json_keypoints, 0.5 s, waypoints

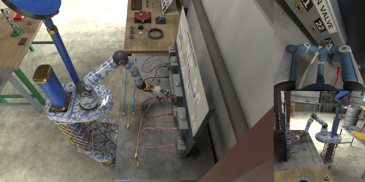R 661 106 74, 85 -4 -52, 22 -88 43, 8, tips 0 -15 133, 7 3 127, -9 11 133. Base. Camera 475 -745 1305, -4 59 -81, 100 3 -3
{"arm": {"points": [558.3, 111.4, 136.4, 657.6, 118.6, 67.9, 663.8, 93.8, 80.2], "thumb": [0.0, -14.7, 132.9], "index": [6.8, 3.4, 126.8], "middle": [-8.6, 11.4, 133.2]}, "base": [0.0, 0.0, 0.000]}

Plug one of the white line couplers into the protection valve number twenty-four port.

{"arm": {"points": [544.8, 109.8, 126.8, 645.5, 126.0, 59.9, 654.9, 88.2, 79.0], "thumb": [0.0, -18.8, 132.9], "index": [18.1, 10.4, 132.7], "middle": [-16.0, 10.8, 133.2]}, "base": [-0.3, -0.1, 0.000]}
